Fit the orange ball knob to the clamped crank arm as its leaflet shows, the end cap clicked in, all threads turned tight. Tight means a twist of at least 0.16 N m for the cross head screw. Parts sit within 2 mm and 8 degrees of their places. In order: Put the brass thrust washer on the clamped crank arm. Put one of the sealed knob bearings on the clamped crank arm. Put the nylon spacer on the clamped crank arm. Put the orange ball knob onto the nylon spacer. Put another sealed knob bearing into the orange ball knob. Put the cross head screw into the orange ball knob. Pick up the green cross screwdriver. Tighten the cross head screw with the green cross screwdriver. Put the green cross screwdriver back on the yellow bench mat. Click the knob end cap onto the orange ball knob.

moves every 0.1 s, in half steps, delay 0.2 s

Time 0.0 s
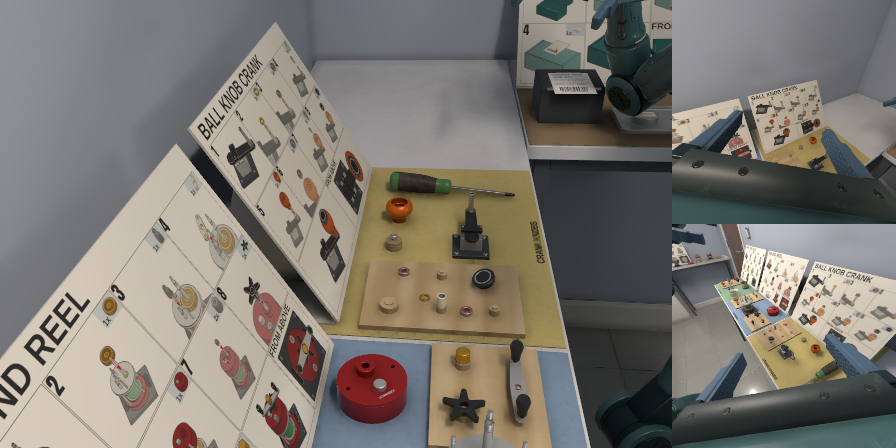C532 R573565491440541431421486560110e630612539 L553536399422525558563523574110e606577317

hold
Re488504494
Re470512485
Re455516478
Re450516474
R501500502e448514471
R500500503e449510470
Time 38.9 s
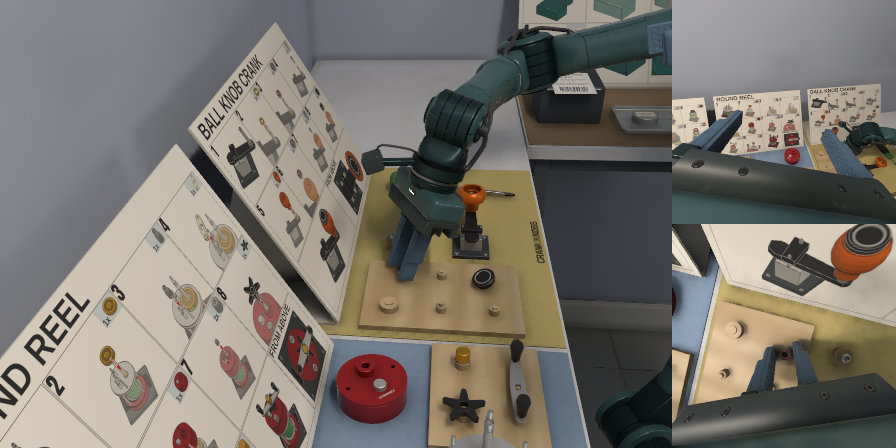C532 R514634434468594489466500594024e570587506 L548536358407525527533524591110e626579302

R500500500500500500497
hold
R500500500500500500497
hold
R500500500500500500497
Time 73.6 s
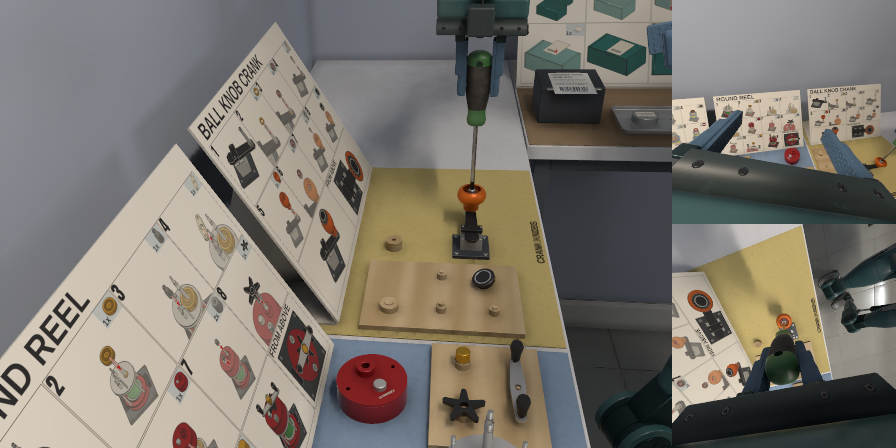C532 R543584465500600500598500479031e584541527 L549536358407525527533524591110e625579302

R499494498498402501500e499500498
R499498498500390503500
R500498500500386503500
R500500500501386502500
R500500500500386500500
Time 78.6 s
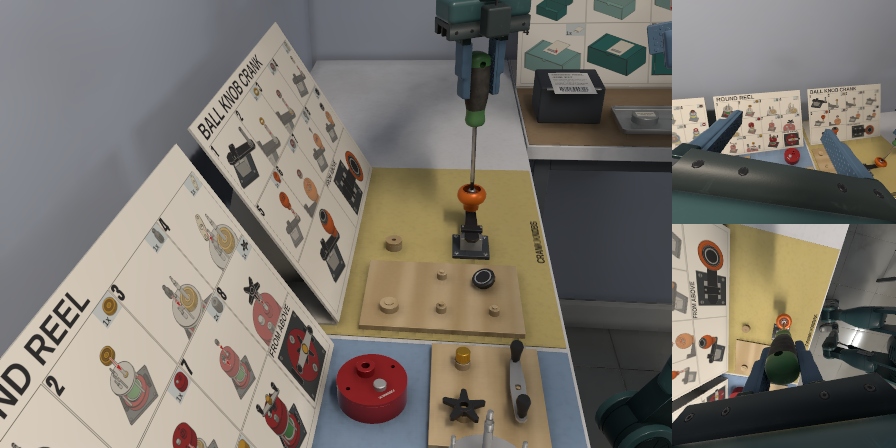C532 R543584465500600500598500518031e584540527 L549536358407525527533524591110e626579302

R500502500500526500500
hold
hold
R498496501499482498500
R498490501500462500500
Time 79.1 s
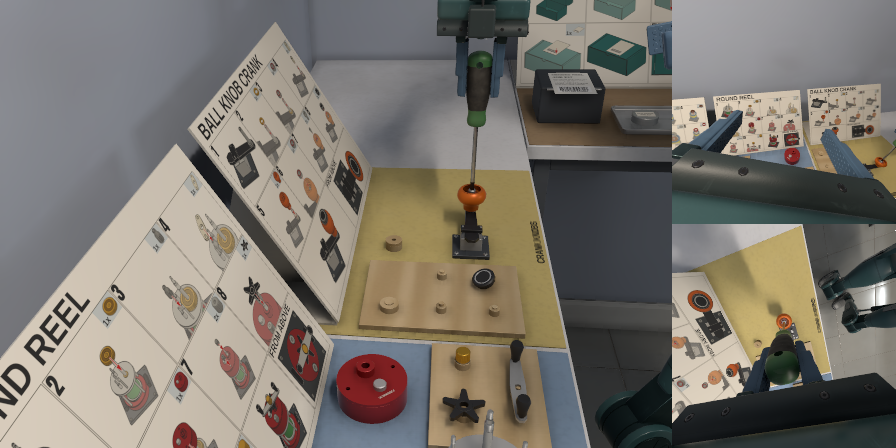C532 R543584465500600500598500478031e585538527 L549536358407525527533524591110e626579302

R500490500498430501500
R500494500498402501500
R500498500500388500500e497506500
R499500498501386502500
R499500498500386503500
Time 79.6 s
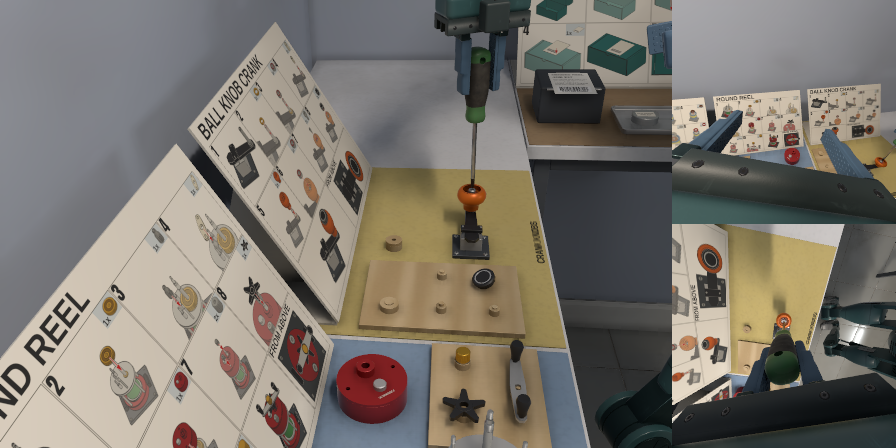C532 R543582465501600500594500534031e584540527 L549536358407525527533524591110e626579302

R500500500498386501500
R501498502498386501500
R500498500500386503500e497504500
R500500500501386502500
R502500499501386502500
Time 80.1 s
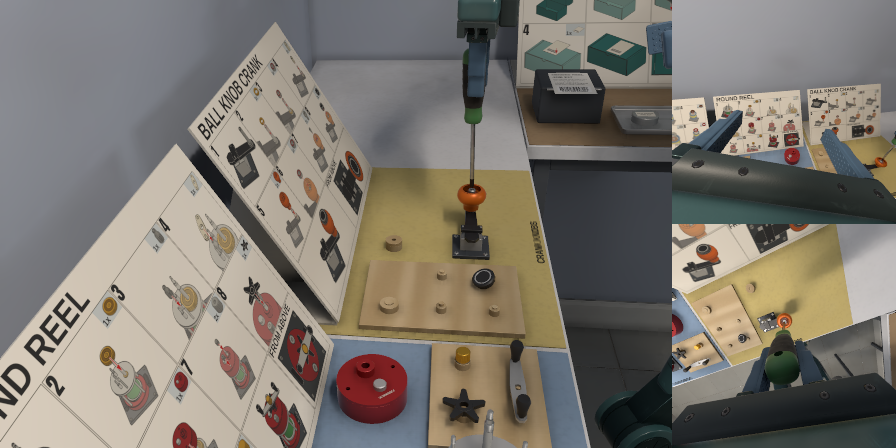C532 R542582465500600499518501598031e583543527 L549536358407525527533524591110e625579302

R502500499500386500500
R500500500500384500500e497508500
R500500500498386501500
R500500500498386501500
R501500502500386500500
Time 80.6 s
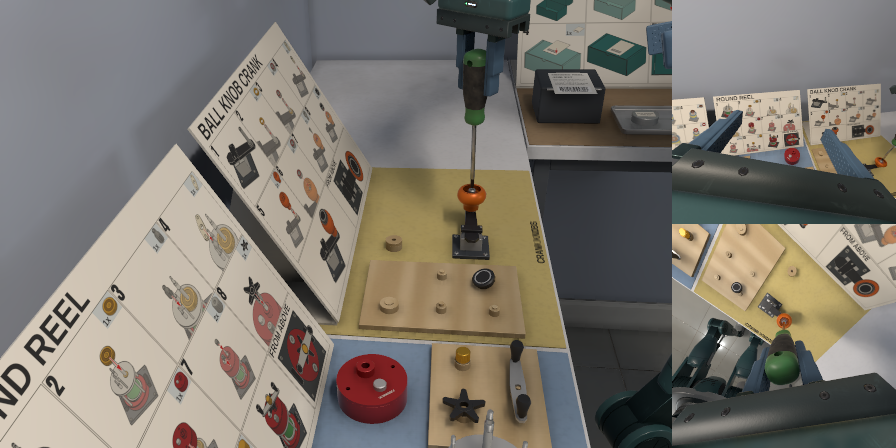C532 R543583465500600500425500566031e582545527 L549536358407525527533524591110e626579302

R501498502501386502500e497506500
R500500500501386502500
R500500500500386500500
R500500500500386500500e500502500
R500498500498386501500
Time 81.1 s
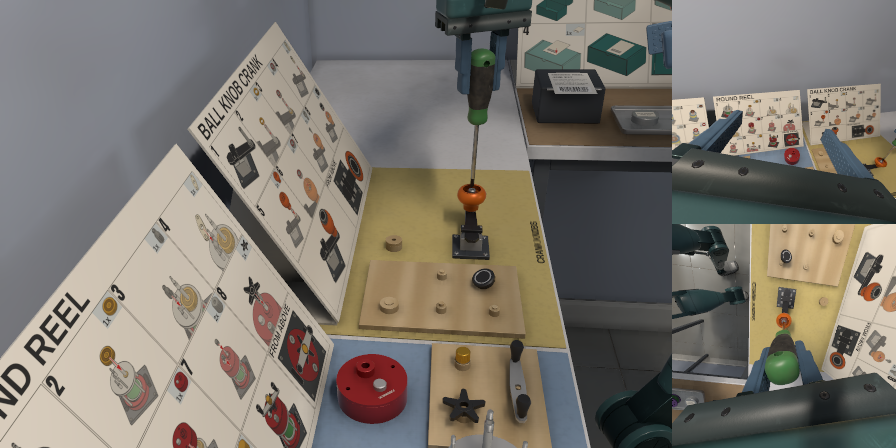C532 R543583465500600500405500469031e581547527 L549536358407525527533524591110e626579302

R501498502498386501500
R501502502500390500500
R498504501500414500500
R500506500500446500500
R500506500500474500500
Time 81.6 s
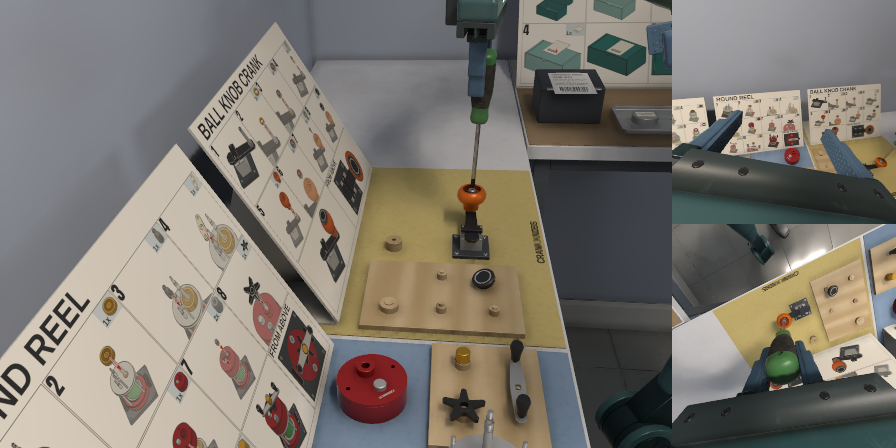C532 R543583465500600500475500403031e581549527 L549536358407525527533524591110e625579302

R500508500500500500500
R500506500500544500500e503492500
R500502500502586499500
R500502500502606499500
R500502500502612499500
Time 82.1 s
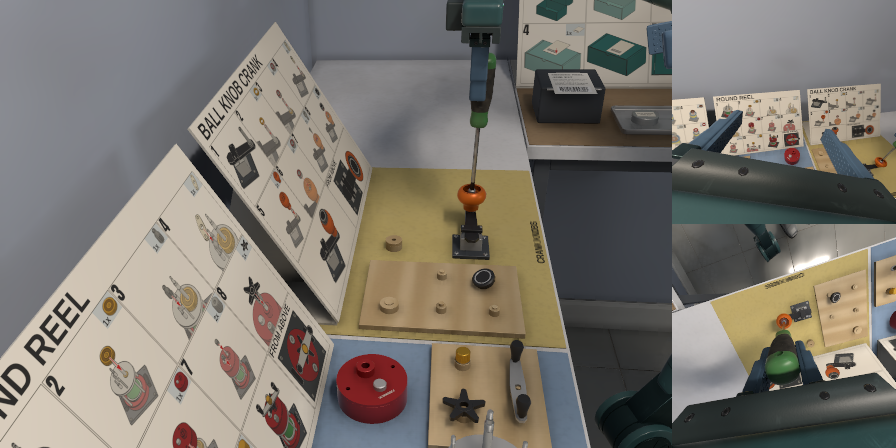C532 R543584465500600500472500404031e581550527 L549536358407525527533524591110e625579302

R500502500500612500500
R500502500500610500500e504490502
R500502500499612498500
R499502498499610498500
R499502498502610499500
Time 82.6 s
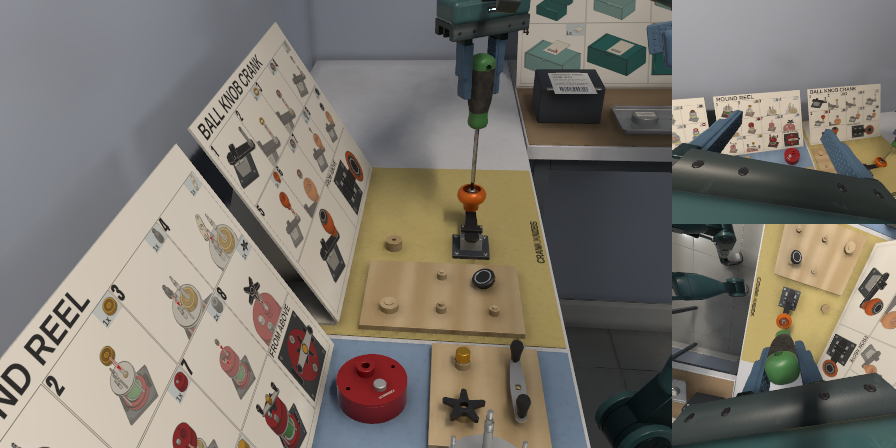C532 R543584465500600500404500473031e581548527 L549536358407525527533524591110e625579302

R499502498502612499500e503492500
R500502500500612500500
R500502500500610500500
R499502498500612500500e506488501
R499502498500612500500
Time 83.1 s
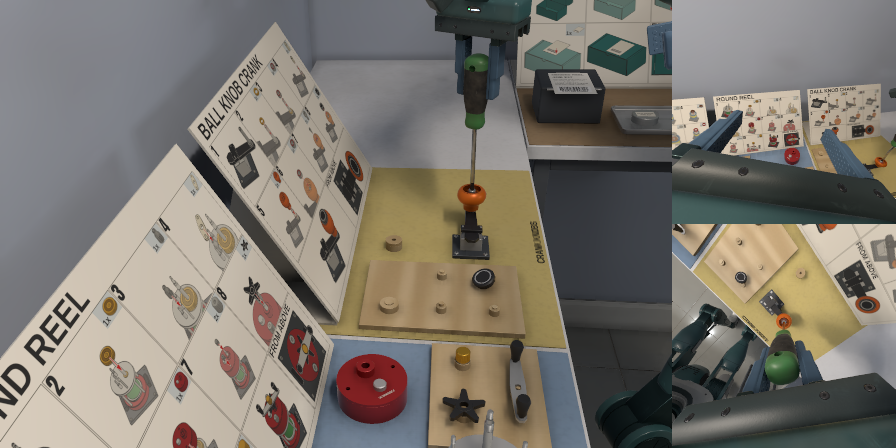C532 R543584465500600500426500567031e582546527 L549536358407525527533524591110e626579302

R499502498500610500500
R500502500500612500500
R498502501499612498500
R498502501500612500500e507488503
R499502498500612500500
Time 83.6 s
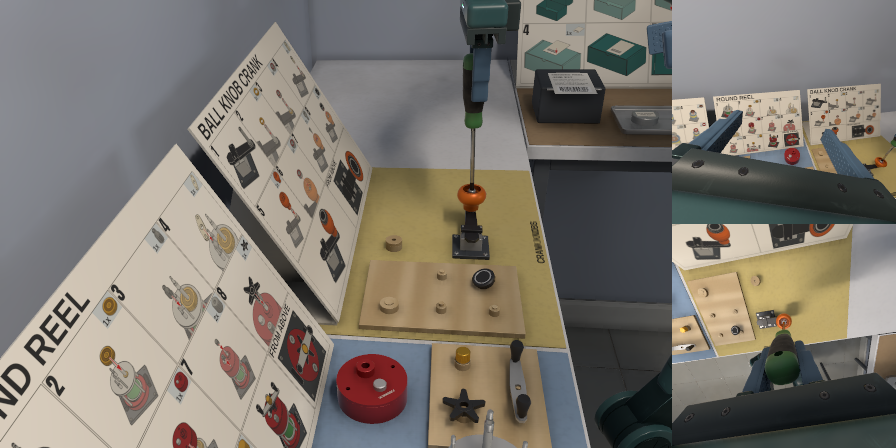C532 R543584465500600500517500598031e583544527 L549536358407525527533524591110e625579302

R499502498500610500500
R500502500500612500500
R500502500500612500500e506488501
R500502500500610500500
R498502501499604498500
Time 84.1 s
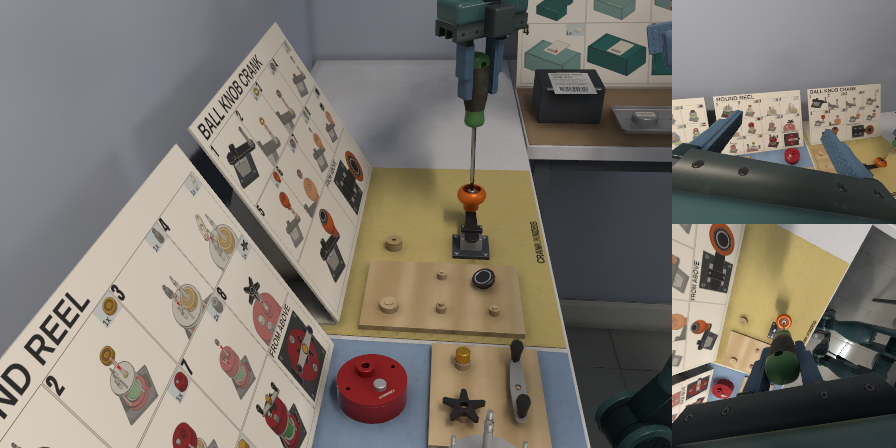C532 R543584465500600500593500537031e584541527 L549536358407525527533524591110e625579302

R498502501499568498500
R500502500500526500500
hold
hold
R497496500500482500500
